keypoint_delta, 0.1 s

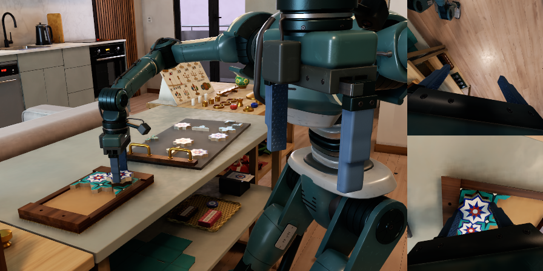R -244 426 1066, 0 100 0, -6 0 -100, 67. L 100 140 382, 0 100 0, 36 0 -93, 110. Base. Camera 479, -1 29 96, 100 3 0

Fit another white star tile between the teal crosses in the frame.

R500504500500500494501499506 L500500500 B500500500
